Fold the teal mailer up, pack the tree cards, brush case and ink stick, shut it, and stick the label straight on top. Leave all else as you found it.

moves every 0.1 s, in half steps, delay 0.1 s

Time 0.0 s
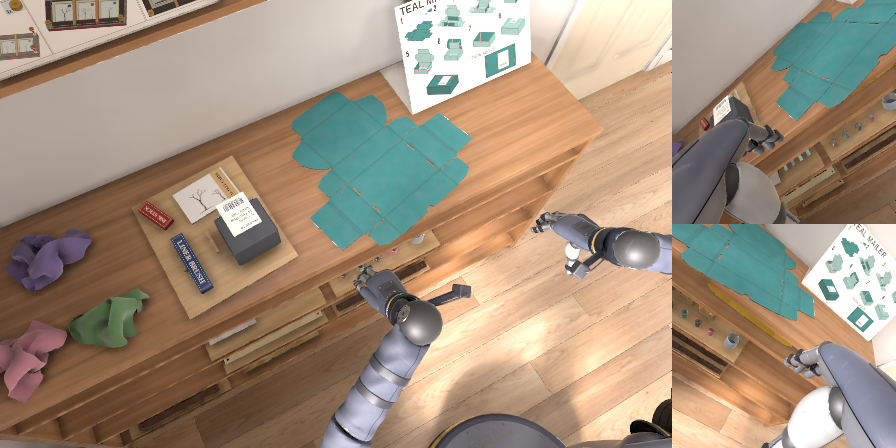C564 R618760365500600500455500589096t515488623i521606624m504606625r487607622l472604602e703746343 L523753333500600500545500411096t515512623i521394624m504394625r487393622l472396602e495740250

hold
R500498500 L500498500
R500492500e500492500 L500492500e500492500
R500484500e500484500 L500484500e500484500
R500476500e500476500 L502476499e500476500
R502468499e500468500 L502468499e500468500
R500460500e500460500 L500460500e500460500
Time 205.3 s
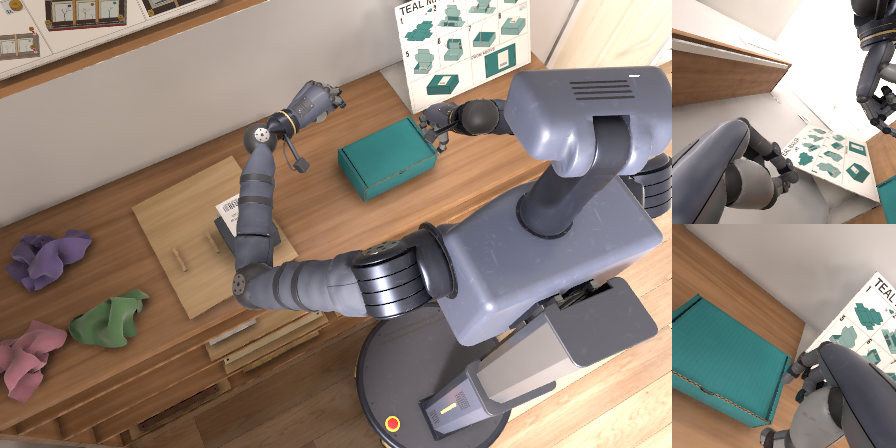C564 R555754435500600500456500590035t515512624i515581625m507543574r490540566l478539559e642730429 L500729447554556563451582469000t509453622i521453624m506456568r490459560l478460554e458739335

L479430528521464462500e510514487
L466440525516460461500e510514487
L457454522508458461500e511516484
L449472518498456464500e512514486
L445490514489456466500e511514484
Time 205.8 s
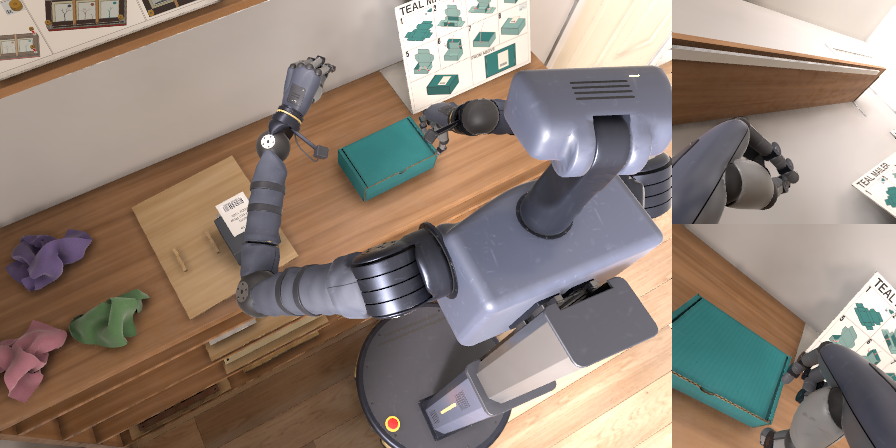C564 R555754435500600500456500590035t515512624i515581625m507543574r490540566l478539559e642730429 L491712455541529586493596471000t509453622i521453624m506456568r490459560l478460554e460742332

L440502507482456469500e508510484
L440512497472460473500e501506482
L444510485468466481500e496498481
L454508475466474491500e488490481
R499498498 L466504465463484498500e483484480
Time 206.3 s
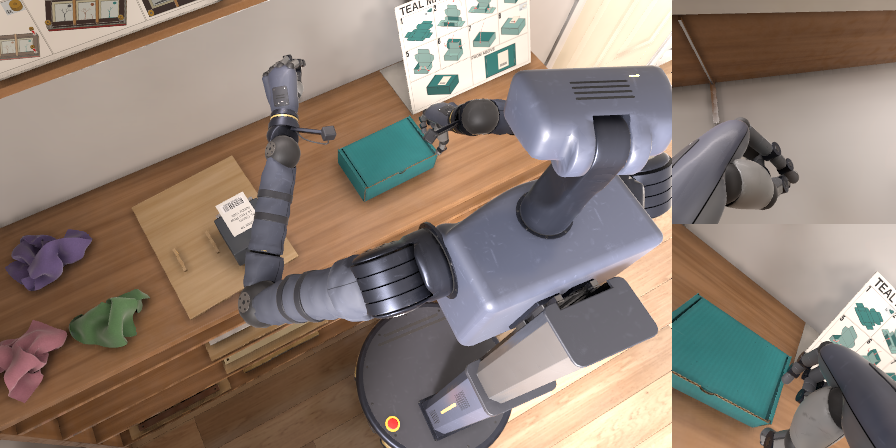C564 R555754435500600500456500590035t515512624i515581625m507543574r490540566l478539559e642730429 L474713455517542589528585455000t509453622i521453624m506456568r490459560l478460554e459742327

L485506456461494502500e483482480
L503510450460502507500e483480480
L516514445460510510500e481480482
L529516438460520513500e481480482
L540516433462526516500e482480483
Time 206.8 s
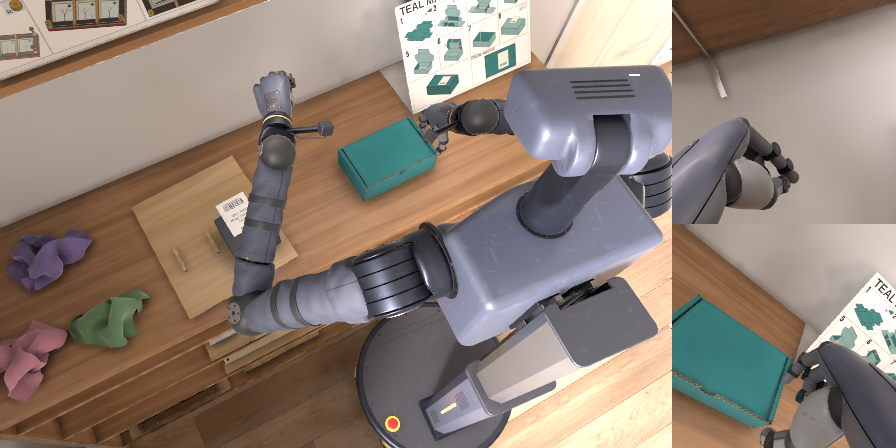C564 R555754435500600500456500590035t515512624i515581625m507543574r490540566l478539559e642730429 L474717441514571569524565428000t509453622i521453624m506456568r490459560l478460554e455738321

L544514429463530518500e484478485
L546516425466534518500e486480485
L545514424469536518500e486480488
L544514425472536519500e487482490
L539510428476536518500e490484493
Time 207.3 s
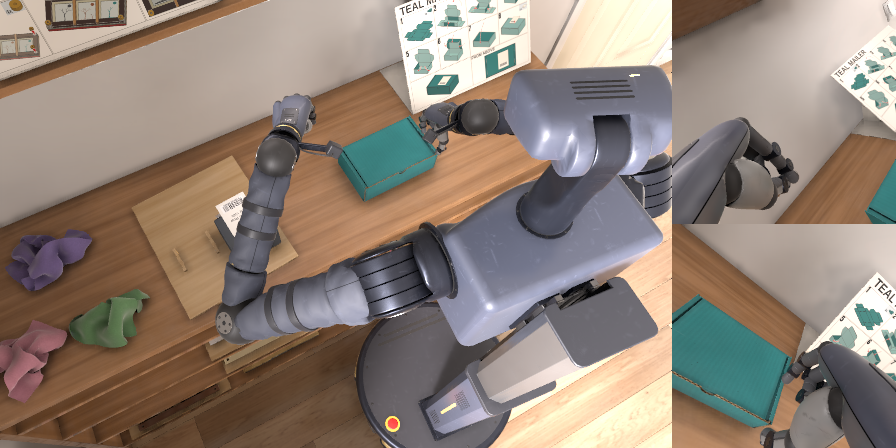C564 R555754435500600500456500590035t515512624i515581625m507543574r490540566l478539559e642730429 L485722420515591538489540409000t509453622i521453624m506456568r490459560l478460554e451733317

L534508435479534516500e492486493
L527508442481530514500e492486496
L522506449484526512500e492488496
L516504458489520508500e495492496
L510502470492516506500e496494498
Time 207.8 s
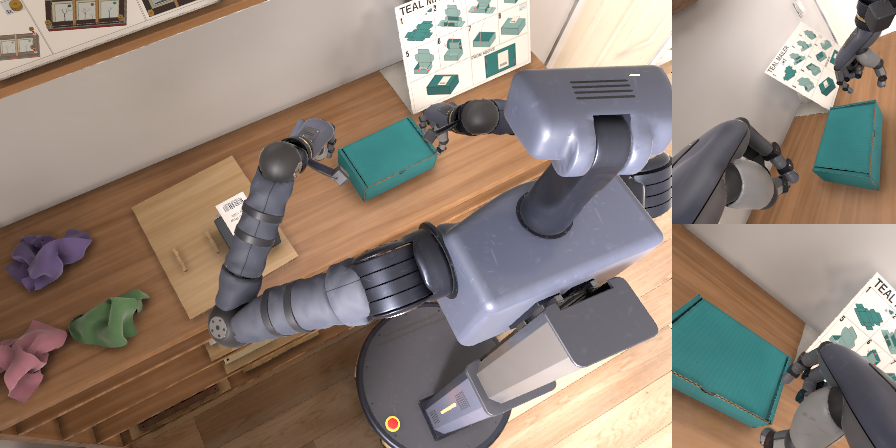C564 R555754435500600500456500590035t515512624i515581625m507543574r490540566l478539559e642730429 L493725403510598519459521411000t509453622i521453624m506456568r490459560l478460554e449730315

L507502482495510504500e497496500
L502500493497504502500e498498501
hold
L500500500
hold
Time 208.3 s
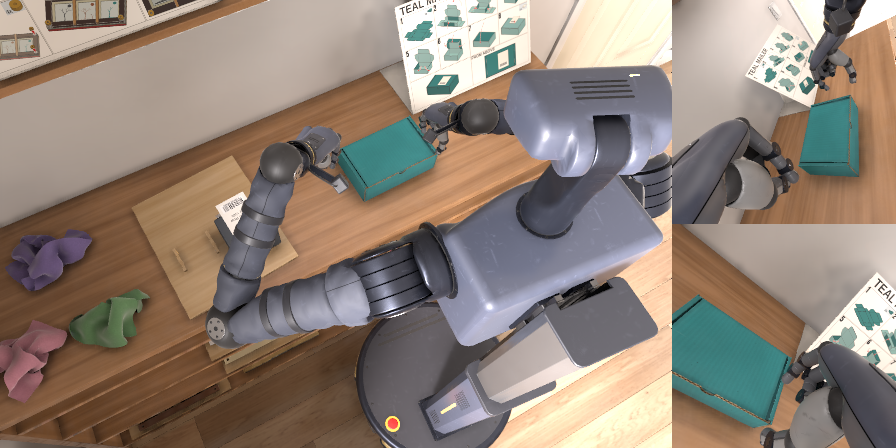C564 R555754435500600500456500590035t515512624i515581625m507543574r490540566l478539559e642730429 L494725399508599515454517413000t509453622i521453624m506456568r490459560l478460554e449729315

hold
L493494500499496498500t502504501i501497501m500500501r500500501l501500501
L481488502494492499500t501513502i499488502m500501503r500500502l501501502
L459508506488482501500t501521502i498479502m500500505r500502503l500501504
L434546509483470500500t501522502i498479501m500500505r500502504l500501504
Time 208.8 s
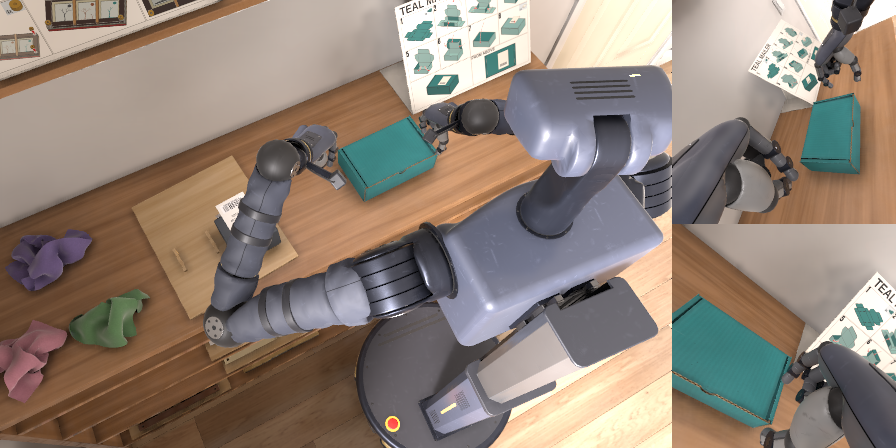C564 R555754435500600500456500590035t515512624i515581625m507543574r490540566l478539559e642730429 L490725399507599511460513409000t510463624i521443625m506457571r490459562l479461557e448727315

L422572509477462500500t502514500i498486500r500501503l500500502
L419580508476460498500t502506500i498494500l500500502
L417578510476460498500r500499501
L416574511476462501500t501500500i498500500
L413564511476460501500t501500500i498501500
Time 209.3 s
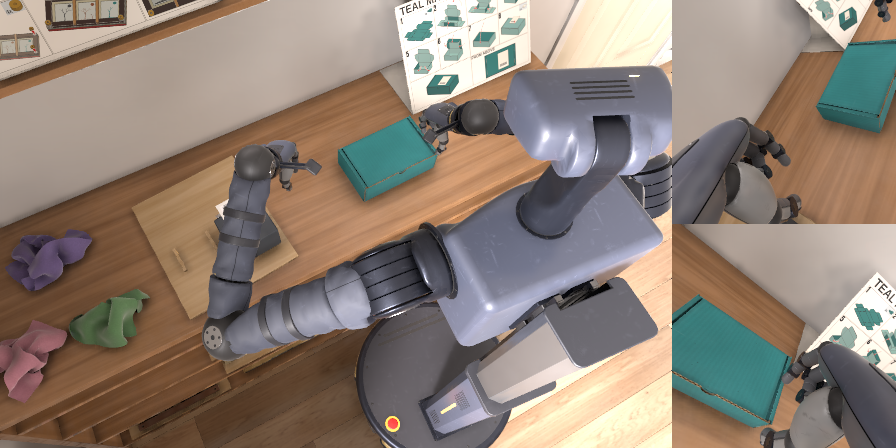C564 R555754435500600500456500590035t515512624i515581625m507543574r490540566l478539559e642730429 L468745401508599492494492400019t512477624i518429625m506456574r490460566l478461560e449728310

L410556510476458501500t501499500
L408542511473458500500t502500500
L406530511473456500500
L404522512473456500500t501500500i499500500
L406518511473456500500t501499500i499501500
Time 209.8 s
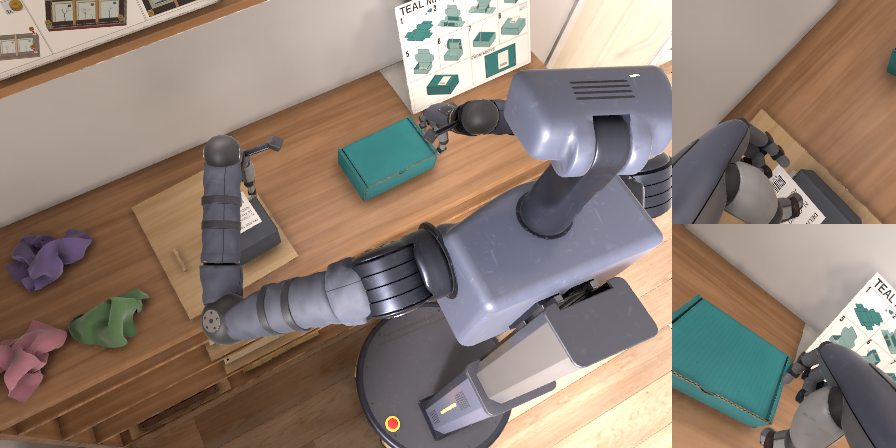C564 R555754435500600500456500590035t515512624i515581625m507543574r490540566l478539559e642730429 L443756403517594472533468411018t514476624i516430625m506456574r490460566l478461560e447727319

L423524508478464501500
L451536504487478502500
L477532502494490502500
L493516500
hold
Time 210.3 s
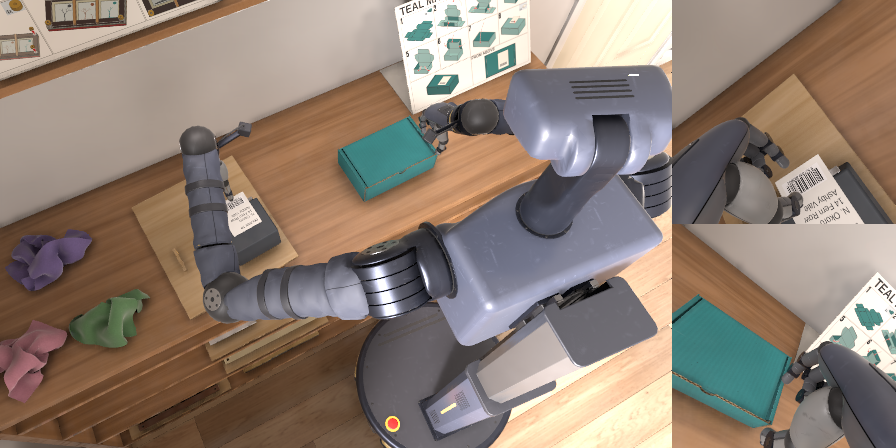C564 R555754435500600500456500590035t515512624i515581625m507543574r490540566l478539559e642730429 L431763404523591465549458423017t515476624i515431625m506456574r490460566l478461560e448727326

hold
L501500502
L500510500
L502522499
L502528499
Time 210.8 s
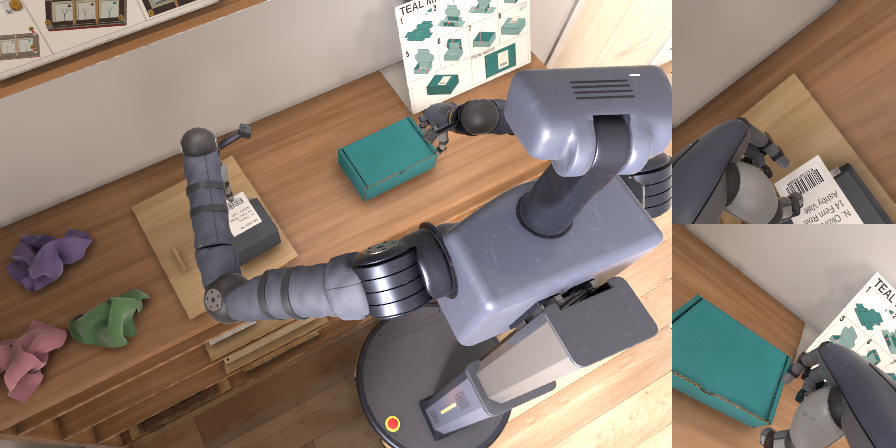C564 R555754435500600500456500590035t515512624i515581625m507543574r490540566l478539559e642730429 L431765404523591465549458423017t515476624i515431625m506456574r490460566l478461560e448727326

L502526499
L502528499
L500526497
L504516495
L506504491
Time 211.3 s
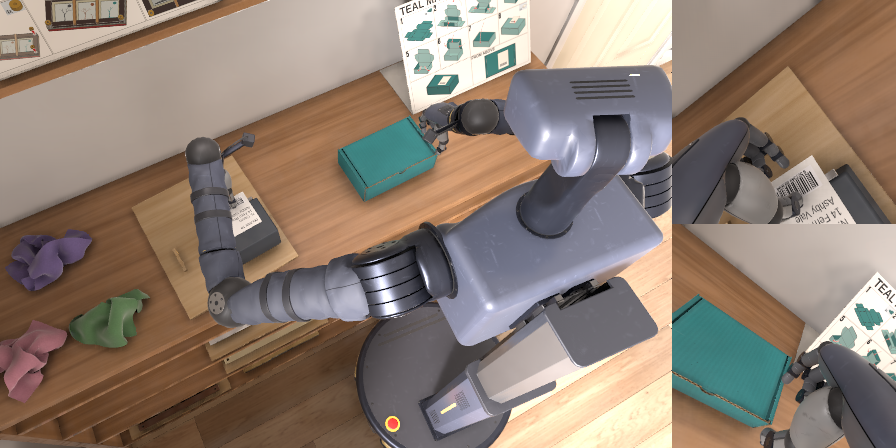C564 R555754435500600500456500590035t515512624i515581625m507543574r490540566l478539559e642730429 L431772404523591465548458423017t515476624i515431625m506456574r490460566l478461560e449730324

L506500491
L506498491
hold
hold
hold
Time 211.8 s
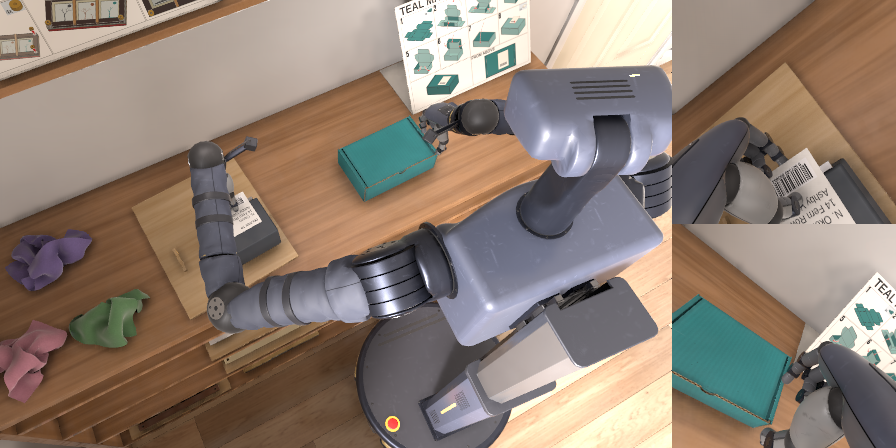C564 R555754435500600500456500590035t515512624i515581625m507543574r490540566l478539559e642730429 L432772402522591465549458423017t515476624i515431625m506456574r490460566l478461560e449729322

L500498500t500496500i499505500
L500496500
L498494501t500496500i500505500
L500494503t500496500i501506500
L501494502t500496500i501506500
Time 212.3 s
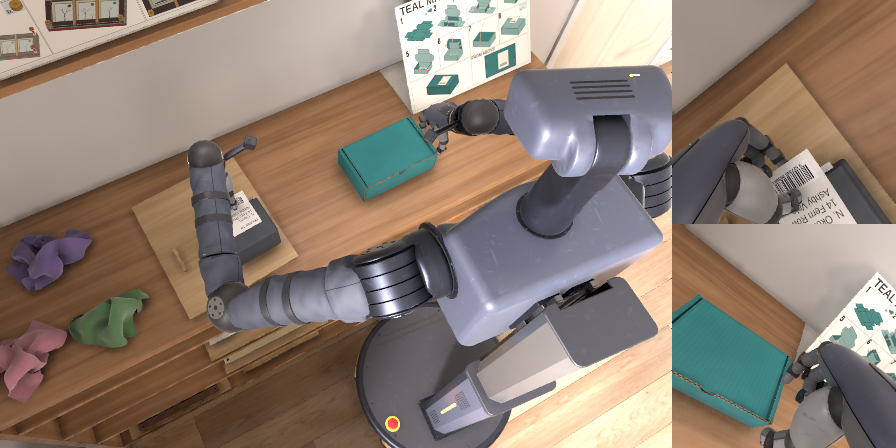C564 R555754435500600500456500590035t515512624i515581625m507543574r490540566l478539559e642730429 L432771402523591465549458423010t515471624i515436626m506456574r490460566l478461560e449729323

L501494502i501506500
L498494501t500496500i500506500
L498494501t500496500i500506500
L500494503t500496500i501506500
Lt500496500i501506499
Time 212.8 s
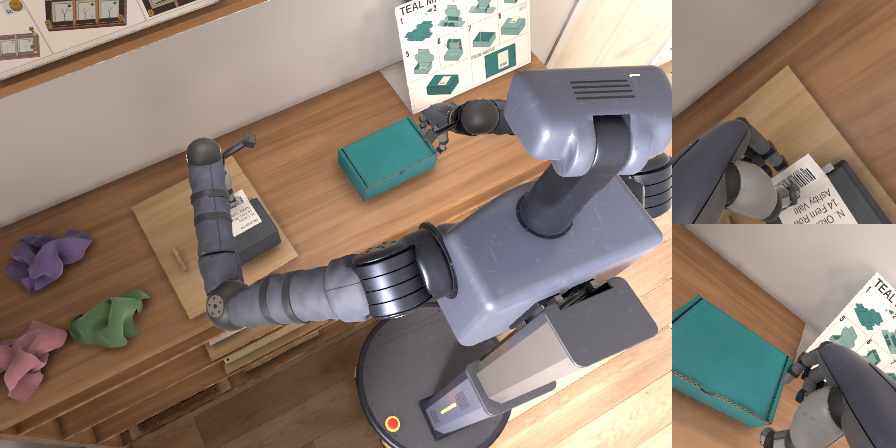C564 R555754435500600500456500590035t515512624i515581625m507543574r490540566l478539559e642730429 L432769403523591465549458423000t515465624i516445626m506456574r490460566l478461560e449729323

L501498502t500496500
L500498500t500496500
Lt500497499i500504499l501500499
Lt500493497i501508497m500500498r500500498l501500498
Lt501490496i502512496m500500497r500500497l501500497
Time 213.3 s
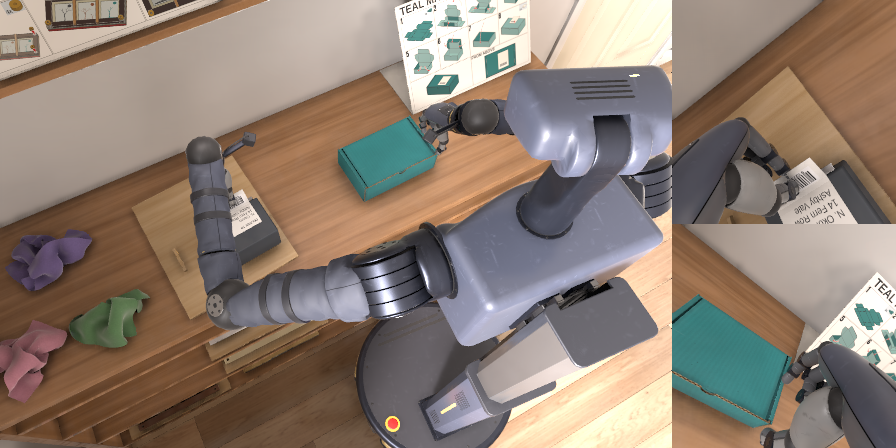C564 R555754435500600500456500590035t515512624i515581625m507543574r490540566l478539559e642730429 L432769403523591465549458423000t515463624i517450625m506456574r490460565l479461559e449729324

Lt501489496i502510496m500500497
L500498500t501488496m500500497r500500497l501500497
L502490499t501488496i501507497m500500497r500500497
L503480498i501505498m500500497l501500498
L504470495497500500500m500500497r500500497l500500498
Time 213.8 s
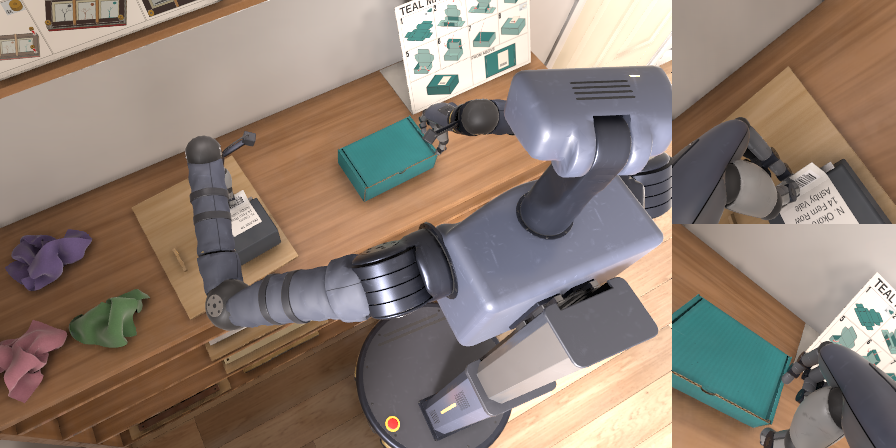C564 R555754435500600500456500590035t515512624i515581625m507543574r490540566l478539559e642730429 L432767402523591465549458423000t515465624i518454624m506456569r490460561l480461555e448728323

L506466491496500498500
L506462491495500496500m500500497r500499497l500500498
L506460491494500495500t501486495m500500497l500499498
L507456492491500494500
L505452494487500492500t502487496m500499498r499499499
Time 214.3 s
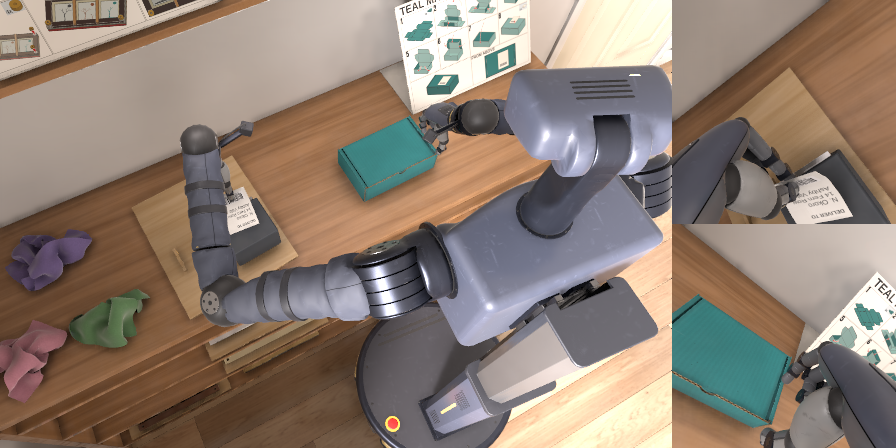C564 R555754435500600500456500590035t515512624i515581625m507543574r490540566l478539559e642730429 L434756400526588460547453426000t515464624i518454624m506456564r491459557l479460552e446724325

L505450496486502491500e485466526
L503452498486500491500t502488496r499499499l500499499e482458523
L500468497491500494500
hold
L499500498499500498500t502487496i500504498r500498499l500499499
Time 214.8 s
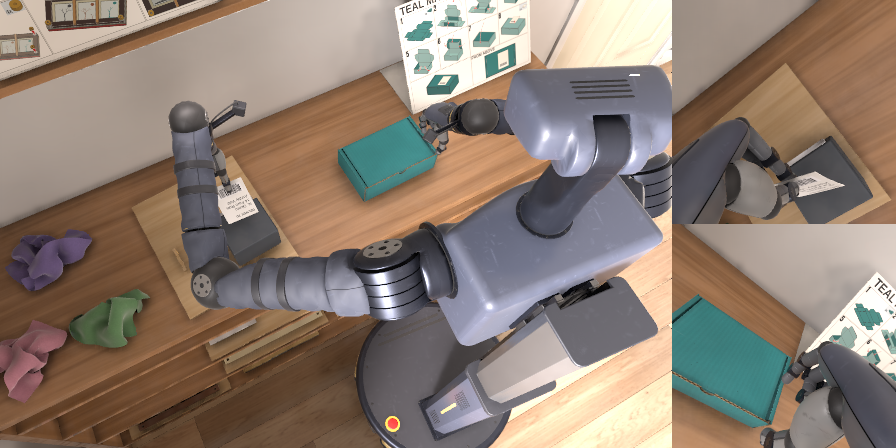C564 R555754435500600500456500590035t515512624i515581625m507543574r490540566l478539559e642730429 L435746399530582452544443430000t515464624i518454624m506455563r490458556l478459551e444718330

hold
L500500500
R501502502501498502500t500503500i500496500 L508500504
R501504502506490505500t500504500i500495500 L537500520498498501500e497490512
R502508503513482508500i500495500 L569500536494498502500e495478526
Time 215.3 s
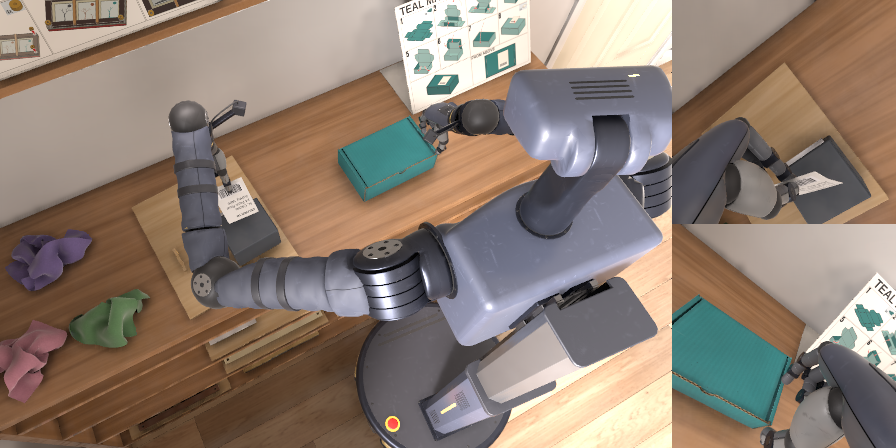C564 R555755435498600502453498588032t515514624i515578625m507543574r490540566l478539559e644730429 L438747400531582452544443431000t515464624i517454624m506455563r490457556l478458551e443717332

R504510505517478510500t500504500i500495500 L588500544492496503500e497474540
R503510508517476512500t500504500i500495500 L590502547494496502500e501474544
R502512506517476512500t500504500i500495500 L589502545494496502500e503474550
R502512506517478512500t500504500i500495500 L587502542494496502500t504487496i501503499e505472554
R501510504517478512500t500504500i500495500 L587502542494496502500e510470560
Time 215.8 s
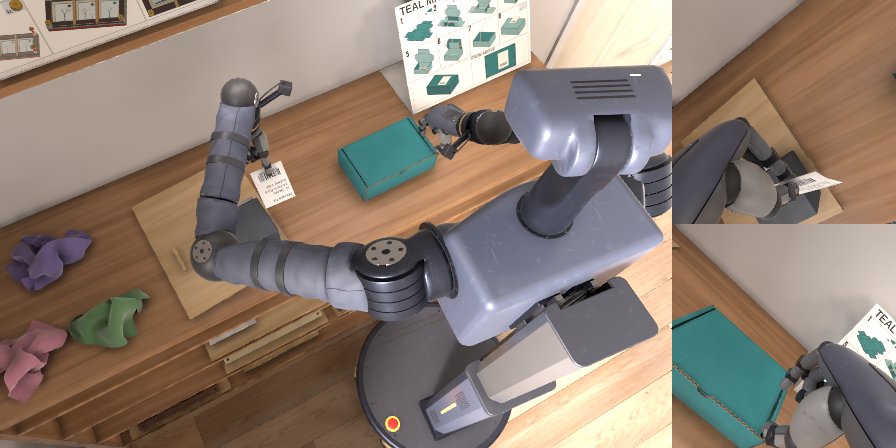C564 R555757437487598516437479574022t515520624i515571625m507543574r490540566l478539559e656729425 L462747412530579447548439437000t515464624i518454624m506455563r490457556l478458551e444710344

R502510506515476514500t500504500i500495500 L586504545494496502500e515466566
R502512506514476512500t500504500i500495500 L588506547494496502500t503487495i500505498e519468566
R503512508516478511500t500504500i500495500 L586506545494496502500e529482568
R502510506517478512500t500504500i500495500 L586506545494496502500e536484571
R502512506517476512500t500504500i500495500 L585510543493496500500e542486573
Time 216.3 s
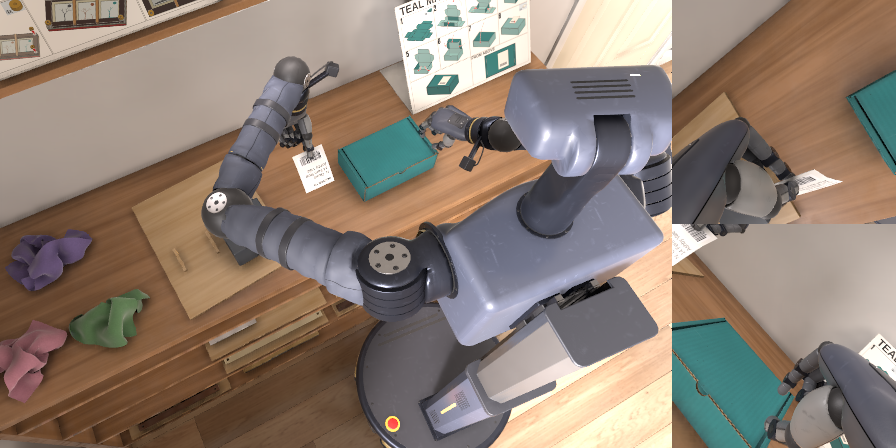C564 R555760439472592526426462555013t515526624i515564626m507543574r490540566l478539559e668726419 L485749424531577443552437442000t515463624i517453624m506455563r490457556l478458551e451703363

R503512508517476512500t500504500i501495500 L585510543494496502500e546488568
R502512509517478512500t500505500i501495500 L588512544494496502500e553484570
R502512509517478512500t500505500i501495500 L588512544494496502500
R502512506516478511500t500505500i500495500 L585514543494496502500
R502510506516476511500t500505500i500495500 L585516543494498502500
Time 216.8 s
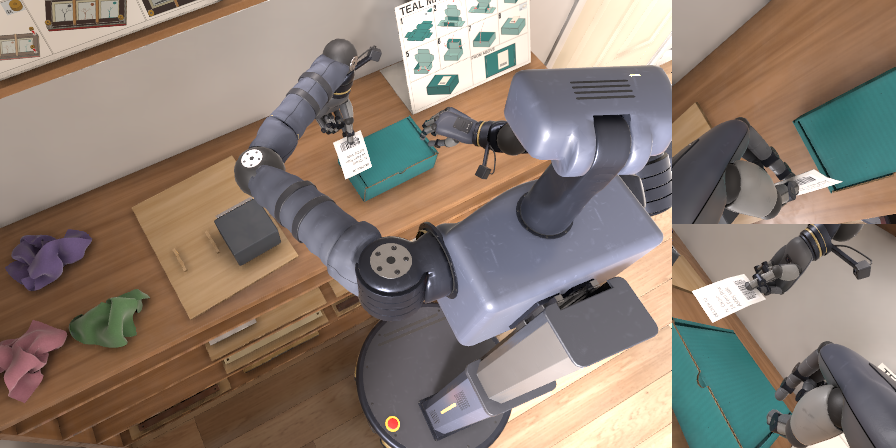C564 R555763442457584532421447531003t515532624i516556626m507543574r490540566l478539559e674724414 L508752436531573440555434448000t515463624i517453624m506455563r490457556l478458551e466701382

R502510509517476512500t500505500i501494500 L585516543494498502500
R502512509515478514500t500505500 L587514542496496501500e579484556
R502512506514478512500t499505500 L582514539496496501500e579480548
R502506503509486506500t500505500i500499500 L549506526
R500502500t500505500
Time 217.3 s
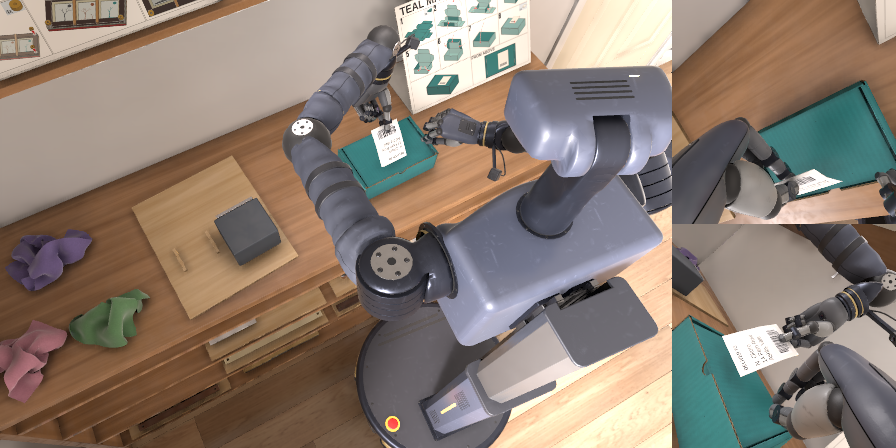C564 R555765444443575533423437508000t515539625i517552626m507543574r490540566l478539559e677727410 L529755446532570437557432453000t515463624i517453624m506455563r490457556l478458551e486699395

Rt501506498i501493498r500500499 L497500500
Rt501514494i502484494m500500498r500500497l501501498
Rt501506497i501492497m500500497l501501497
R501500502t501505499i501496499m500500497r500500497
Rt500503499i501500500m500500497r500500497l500500498 L503500500
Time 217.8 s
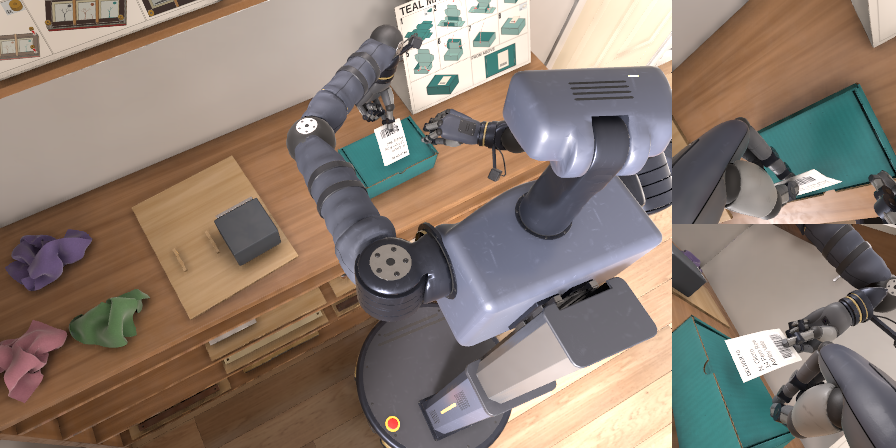C564 R554766444443575533422437508000t515539625i517549625m507544571r490540563l479540557e677727410 L529755446532571437557432453000t515463624i517453624m506455563r490457556l478458551e486700395

Rt500504499i500501500m500500499r500501499l500500499 L503500500
Rm500500501r500501501l500500501
hold
Rt500503499i500501500m500500502r500500502l500500502
Rm500500502
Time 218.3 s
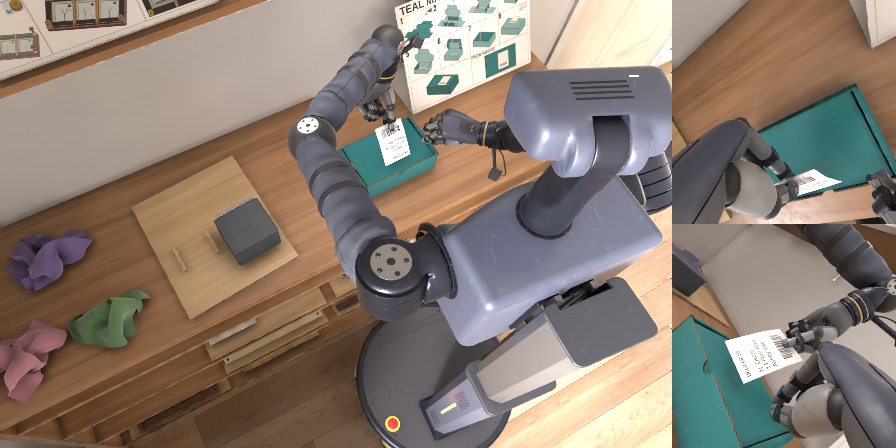C564 R554766444443575533422438508000t515538625i517550625m507544571r490541563l479540557e677727410 L529755446532571437557432453000t515463624i517453624m506455563r490457556l478458551e486700395

Rr500500501 Lt504487496i501504498
hold
hold
hold
hold
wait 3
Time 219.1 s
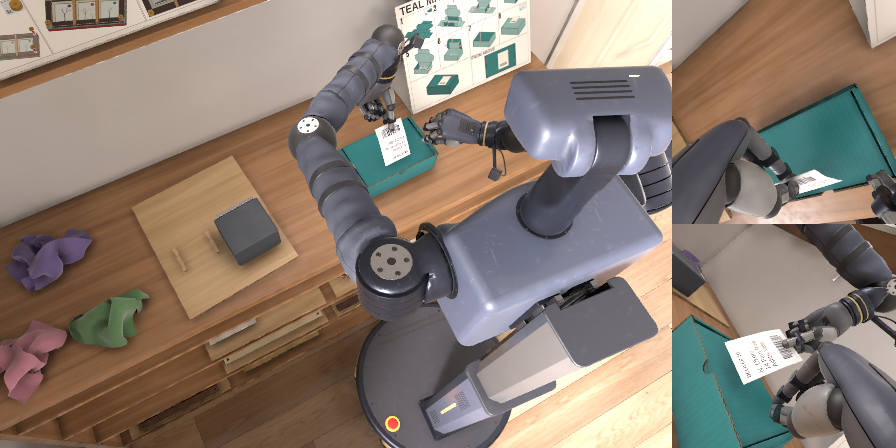C564 R554766444443575533422437508000t514538625i517550625m507543573r490541564l479540558e677727410 L529755446532571437557432453000t516463624i518453624m506455563r490457556l478458551e486700395

L501510502503504498500
L504522502508510497500
L507528502509512496500
L505526504508512494500
L499524508
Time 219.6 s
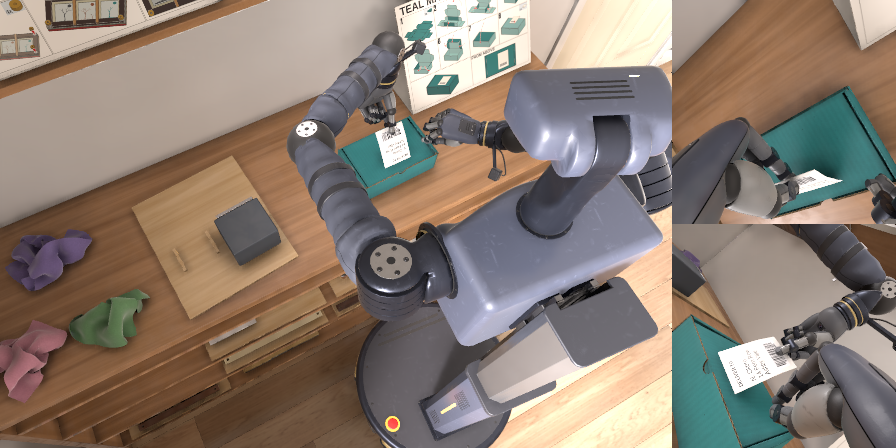C564 R554766444443575533422438508000t514538625i517550625m507543573r490541564l479540558e677727410 L530761447529573438550433445000t516463624i518453624m506455563r490457556l478458551e485702394

L494522512
L492524513
L494524512
L494522509
L494520509
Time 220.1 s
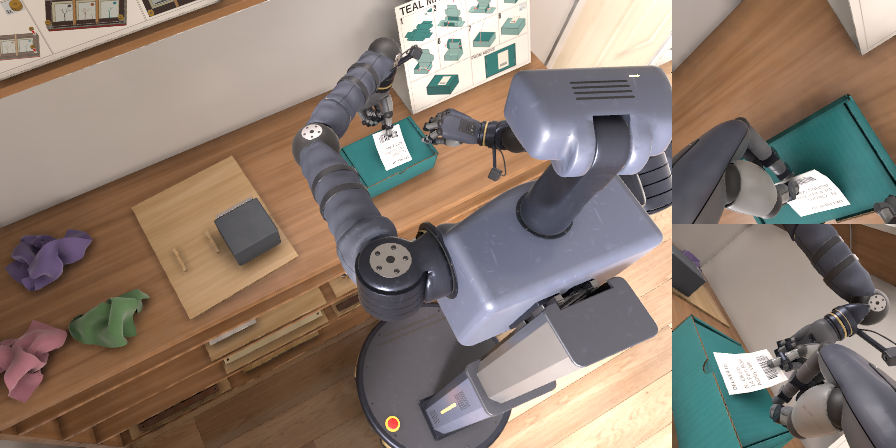C564 R554766444443575533422438508000t514538625i517550625m507543573r490541564l479540558e677727410 L529767450529573439549433444000t516463624i518453624m506455563r490457556l478458551e488705395

L496522508
L496520505
L498512501
hold
Rt500503499
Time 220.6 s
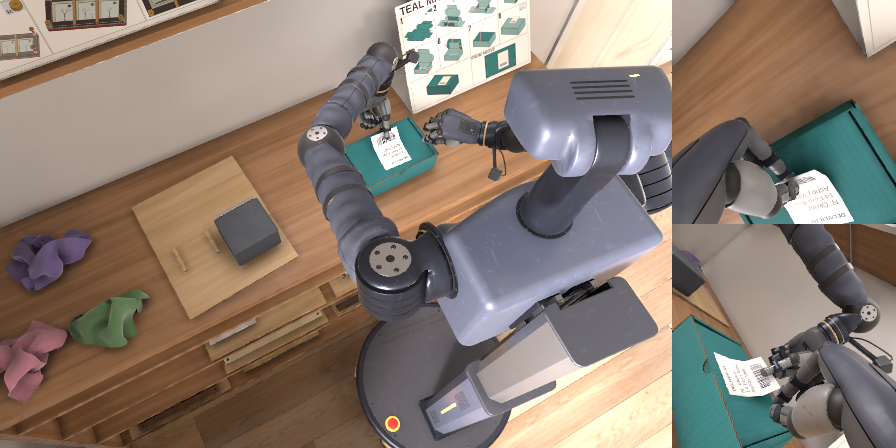C564 R554766444443575533422438508000t514538625i517550625m507543573r490541564l479540558e677727410 L528771451529573439550433444000t516463624i518453624m506455563r490457556l478458551e490707395

hold
hold
hold
hold
Rm500500499 L497500500
hold
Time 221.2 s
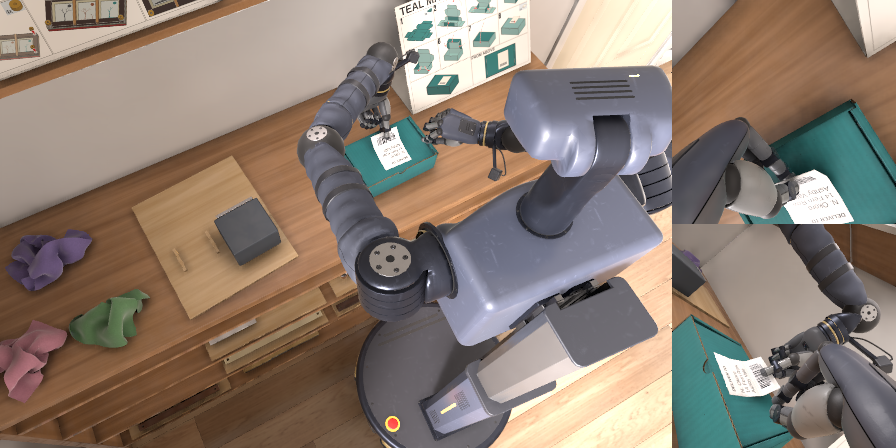C564 R554766444443575533422438508000t514538625i517549625m507543573r490541564l479540558e677727410 L528771451529573439550434444000t516463624i518453624m506455563r490457556l478458551e490707395

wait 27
Ri500502500
hold
hold
Ri500502500
hold
hold
L496498498502498499500
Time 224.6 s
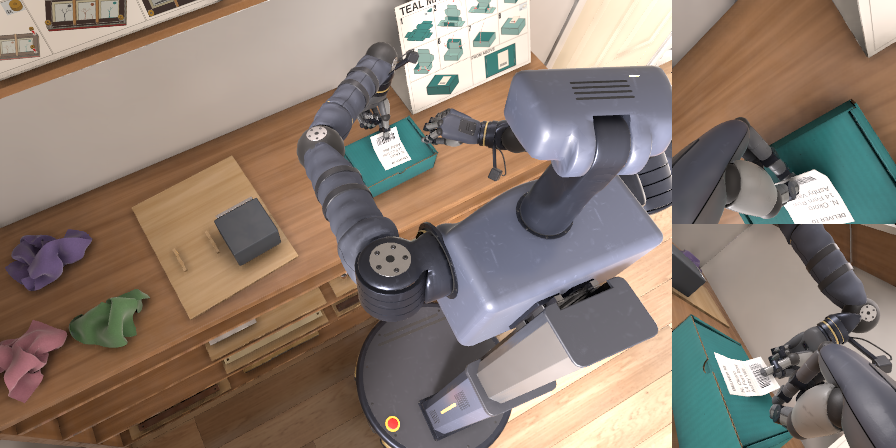C564 R554766444443575533422437508000t514538625i518549625m507544572r490541564l479540558e677727410 L528771451529573439550433444000t516463624i518453624m506455563r490457556l478458551e490707395

Rt500503498 L494498495502494499500
L491500494500492500500
Ri500501500 L492500496500494500500
Rt500505498i500500499m500500499r500500498l500500499 L496500498500496500500
Rm500500498l500500498
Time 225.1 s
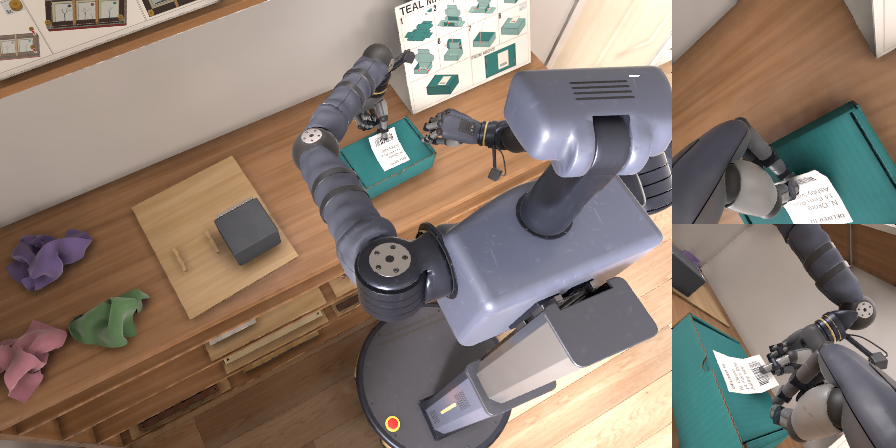C564 R554766444443575533422438508000t514538624i518549625m507544572r490541564l479540558e677727410 L526771451533574441552434446000t516463624i518453624m506455563r490457556l478458551e487707394

Rm500500497r499500497
Rl501500498
R499502498
R493512498500498500500m500500499
R486522498i501501500
R484528499500498500500
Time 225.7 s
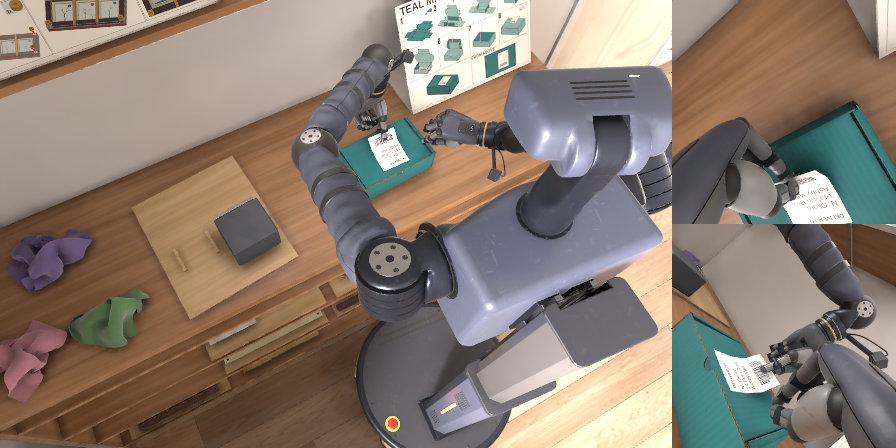C564 R553767443443575532422437508000t514538624i518549625m507544569r490541561l479540555e675730410 L526771450533574441552434446000t516463624i518453624m506455563r490457556l478458551e487707394

R487526500500498500500t500504499
R492522499
R494518499r500501499
R497516500
R497516500500500500500t501507497i500498498
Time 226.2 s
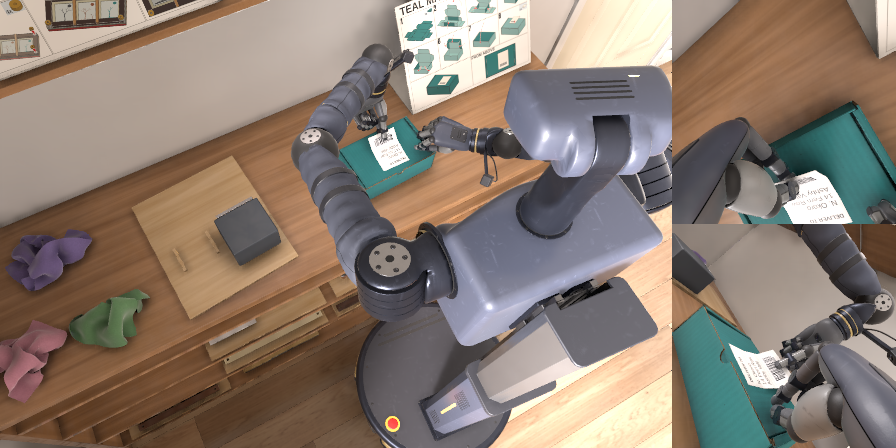C564 R551773443442575532422437507000t514539623i519549625m507544568r490541561l479540555e672734408 L526771450533574441552434446000t516463624i518453624m506455563r490457556l478458551e487707394

R498520501t502514494i502489494l500501499
R497522502t504520491i504481489m500501498r500501498l500501498
Rt504517492m500500497r500501497
Rt504508496i500487493m500500497l500501498
Rt506499501i503497499m500500497r500501497l500501498
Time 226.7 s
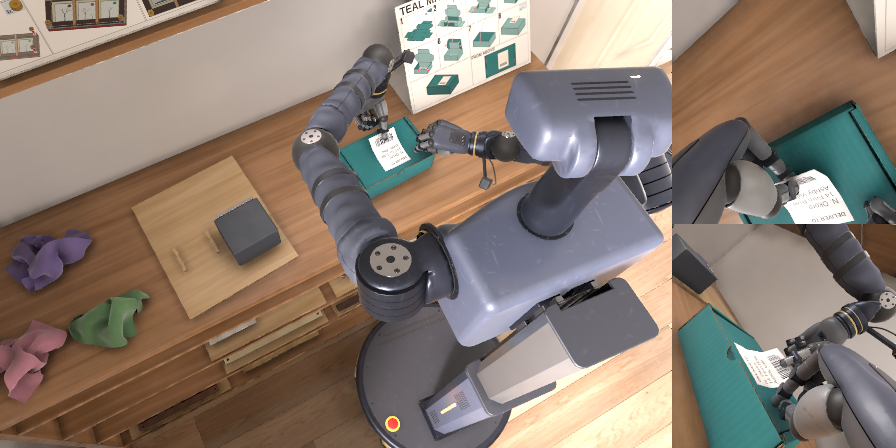C564 R550775443441575532423437506000t508548619i517547623m507544566r490542558l478541553e672736407 L526771450533574441552434446000t516463624i518453624m506455563r490457556l478458551e487707394

Rt505493503i502503502m500500497l500501498
Rt505488503i501513504m500500509r500498509l501498507
Rt504490504i499511503 L497502500500498500500
Ri498507502 L494500499500496500500
Rt504489505i499501500 L494500499500494500500
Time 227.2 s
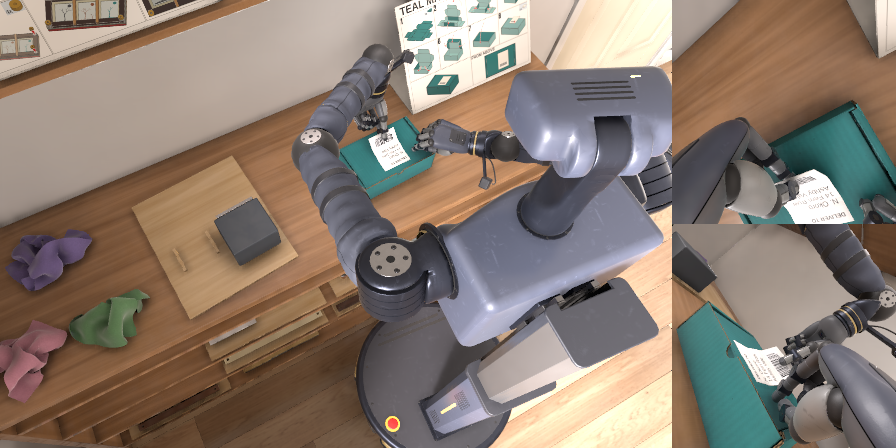C564 R550775443442575532423437506000t510546619i518558627m507543573r490540565l479539558e672736407 L526771450533574441553434447000t516463624i518453624m506455563r490457556l478458551e487707393

Rt504490504i499498499 L494500499500494500500
Rt504491504 L493502498500494500500
Ri499499499 L493502498500494500500
hold
Rt503492505
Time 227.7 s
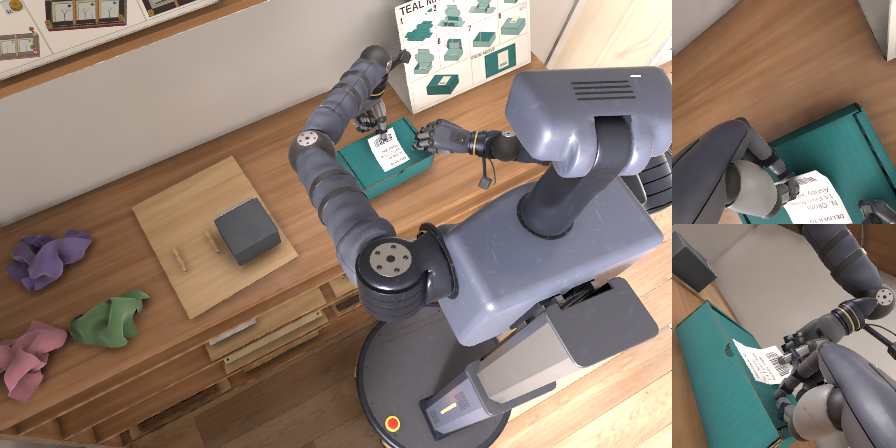C564 R550775443442575532423437506000t512547620i517557626m507544574r490540566l479539559e672736407 L525771450536574443556434449000t516463624i518453624m506455563r490457556l478458551e485708393

Rt503492504
Rt503492504
R497508500t503494504i500499500
R494496499
R490484497
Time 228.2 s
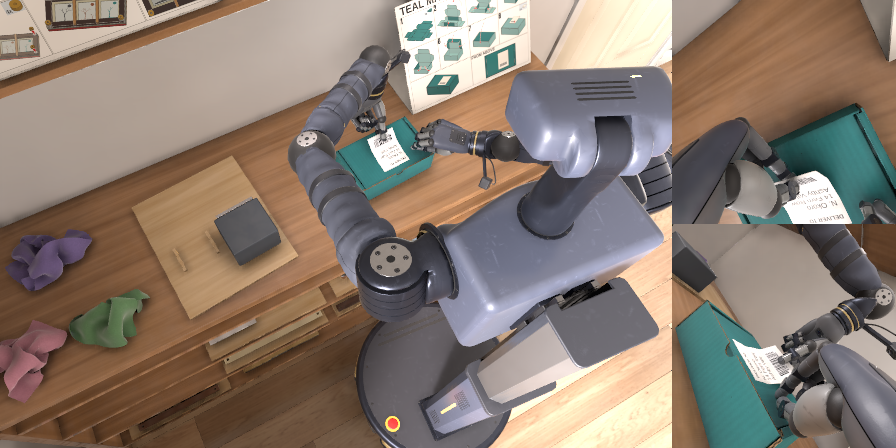C564 R550775443442575532423437506000t512548621i516558626m507544574r490540566l479539559e672735408 L525771450536574443556434450000t516463624i518453624m506455563r490457556l478458551e485708393

R480480490t504498501i501491498r500500499
R471480482500498500500t503510496i502482494m500500498r500500497l500500498
R462484476t503520490i504476489m500500497
R455488474t502514494i503484494m500500497r500500497l501500497
R455492474t501504498i501495498m500500497r500500497
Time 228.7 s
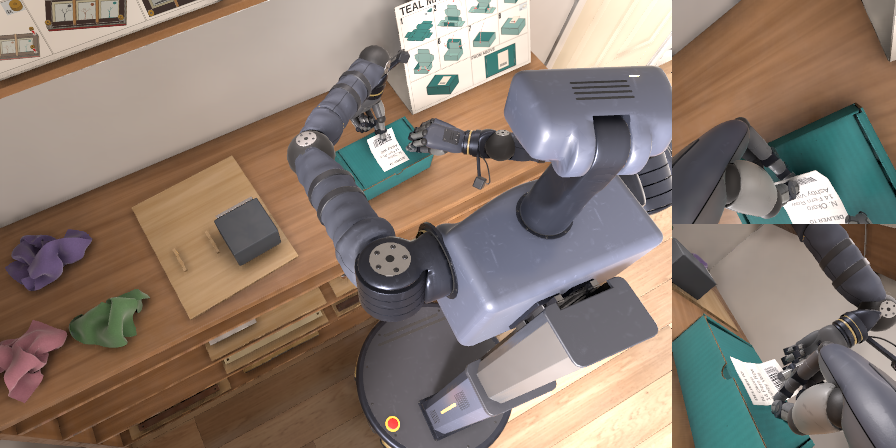C564 R543770439442575531422437506000t514543623i517552625m507544571r490540564l479539558e667735412 L525771450536574443556434450000t516463624i518452624m506455563r490457556l478458551e485708393

R463498478t501501499i501498499m500500497r500500497l501501498
R475510484t501501499i500498499m500500497r500500497l500500498
R483518490m500500497r500501498l500500498
R491518494m500500499l500500499
R498514497r500501500
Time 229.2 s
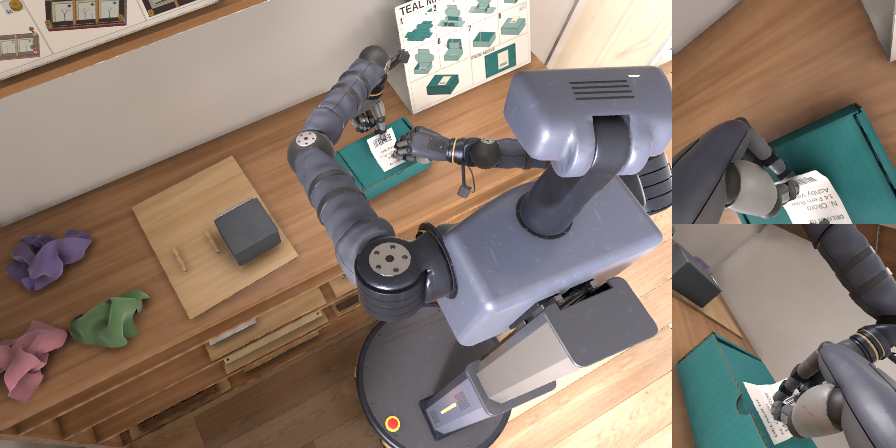C564 R535772435442575531422437506000t515541623i517553625m507544567r490541560l479540554e661740412 L525771450536574443556434450000t516463624i518452624m506455563r490457556l478458551e485708393

R500512500
R500514500t501505498i501494498m500500501r500500501l500500501
R500516500t502513495i503485494
R498518501t503519491i504477489m500500499r500501498l500501499
Rt504517492m500500497l500501498
